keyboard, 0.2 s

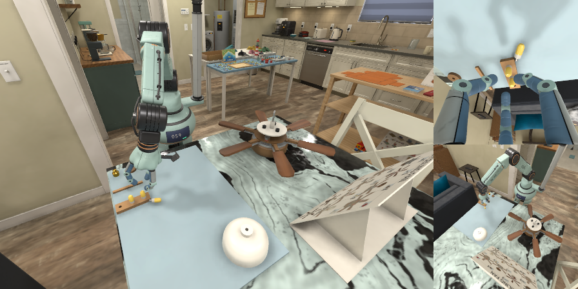R -253 481 473, -30 95 -2, -23 -9 -97, 34, tips 0 -25 146, 22 12 147, -21 12 146. Base. Camera 574, 0 57 82, 100 0 0

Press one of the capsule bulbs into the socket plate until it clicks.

> d9 s2 i6 q16 j6
